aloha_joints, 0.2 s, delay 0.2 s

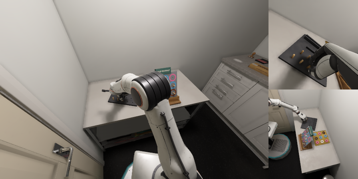R joints -40 34 99 -65 35 78, 623 365 72, 0 -3 -100, 100 -4 0, 16, tips 21 48 176, 34 85 178, 9 85 178, -14 57 94, -30 56 84. Torso joints 529. Base. Head 8 45. Camera 23 169 799, 71 9 -70, 13 -99 0
[-0.695, 0.602, 1.729, -1.141, 0.619, 1.365, 0.12, 0.021, 0.048, 0.176, 0.034, 0.085, 0.178, 0.009, 0.085, 0.178, -0.014, 0.057, 0.094, -0.030, 0.056, 0.084, 0.529, 0.000, 0.000, 0.000, 0.135, 0.777]

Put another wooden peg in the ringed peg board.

[-0.695, 0.628, 1.724, -1.168, 0.606, 1.403, 0.05, 0.021, 0.052, 0.176, 0.034, 0.080, 0.178, 0.009, 0.080, 0.178, -0.014, 0.057, 0.093, -0.031, 0.056, 0.084, 0.529, 0.000, 0.000, 0.000, 0.135, 0.777]
